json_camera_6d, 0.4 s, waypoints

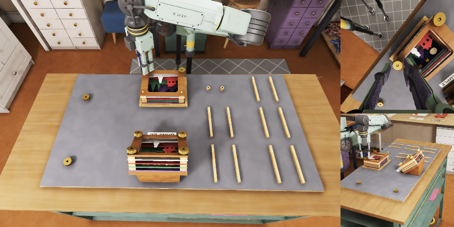R -95 -179 748, 2 53 85, 62 66 -43, 32. Base. Camera 1508, -2 -53 -85
{"arm": {"position": [-0.095, -0.179, 0.748], "rotation": [0.786, -0.534, 0.312, 0.618, 0.661, -0.425], "gripper": 0.032}, "base": [0.000, 0.000, 0.000]}

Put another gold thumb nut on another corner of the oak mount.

{"arm": {"position": [-0.140, -0.171, 0.730], "rotation": [0.596, -0.689, 0.412, 0.802, 0.499, -0.327], "gripper": 0.033}, "base": [0.000, 0.000, 0.000]}
